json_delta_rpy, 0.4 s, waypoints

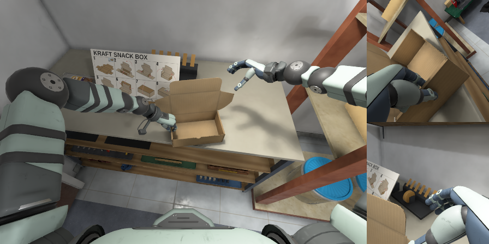R 606 -191 272, 3 72 -70, 97 14 19, 76, tips 12 -10 103, 17 79 105, 3 78 105, -10 77 102. L 506 62 53, 2 -1 -100, -11 99 -1, 0, tips 14 -43 104, 14 -55 104, 5 -39 52, -8 -36 47. Base. Head 0 55. Camera 123 -1 669, 57 0 -82, 0 -100 0

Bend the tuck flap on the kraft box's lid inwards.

{"right": {"position": {"x": -3.0, "y": 52.5, "z": -16.5}, "rotation": {"roll": 0.3, "pitch": 1.1, "yaw": -1.8}, "grip": 0.68, "thumb": {"thumb_x": 0.1, "thumb_y": 12.8, "thumb_z": 1.5}, "index": {"index_x": 0.0, "index_y": -9.9, "index_z": 0.1}, "middle": {"middle_x": 0.0, "middle_y": -10.5, "middle_z": 0.0}, "ring": {"ring_x": 0.0, "ring_y": -10.8, "ring_z": 0.0}}, "left": {"position": {"x": -2.5, "y": 3.8, "z": -12.6}, "rotation": {"roll": 0.8, "pitch": 1.0, "yaw": 0.2}, "thumb": {"thumb_x": 4.3, "thumb_y": -31.6, "thumb_z": -19.7}, "index": {"index_x": 4.1, "index_y": 27.0, "index_z": -13.1}, "middle": {"middle_x": 0.0, "middle_y": 1.5, "middle_z": 2.3}, "ring": {"ring_x": 0.0, "ring_y": -0.1, "ring_z": 0.9}}, "base": {"forward": -0.1, "left": -0.1, "turn_left": 0.1}}
